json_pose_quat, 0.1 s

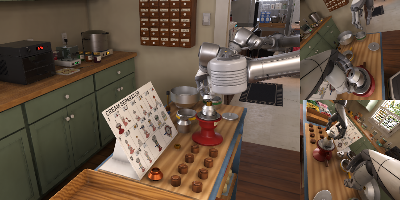R 522 -189 267, 0 0 -100, 76 65 0, 30, tips 15 28 134, 26 74 135, 7 74 136, -11 43 71. L 539 63 241, -23 5 -97, -62 76 19, 52, tips 13 -16 134, 26 -85 136, 7 -84 135, -11 -46 61. Base. Camera 267 1254 679, 41 -84 -35, -90 -43 -2
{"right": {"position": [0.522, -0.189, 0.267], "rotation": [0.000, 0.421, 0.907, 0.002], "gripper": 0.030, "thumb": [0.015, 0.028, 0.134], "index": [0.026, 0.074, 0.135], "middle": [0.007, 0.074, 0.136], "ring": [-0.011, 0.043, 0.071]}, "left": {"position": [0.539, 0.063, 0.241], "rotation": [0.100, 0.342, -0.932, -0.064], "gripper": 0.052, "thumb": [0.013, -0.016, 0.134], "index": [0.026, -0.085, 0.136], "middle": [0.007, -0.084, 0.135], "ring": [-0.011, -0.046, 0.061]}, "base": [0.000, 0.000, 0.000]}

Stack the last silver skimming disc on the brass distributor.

{"right": {"position": [0.522, -0.188, 0.267], "middle": [0.007, 0.074, 0.135], "ring": [-0.011, 0.044, 0.071]}, "left": {"position": [0.537, 0.063, 0.217], "rotation": [0.107, 0.342, -0.931, -0.071], "gripper": 0.037, "thumb": [0.013, -0.039, 0.130], "index": [0.024, -0.073, 0.134], "middle": [0.007, -0.074, 0.133], "ring": [-0.011, -0.046, 0.060]}}
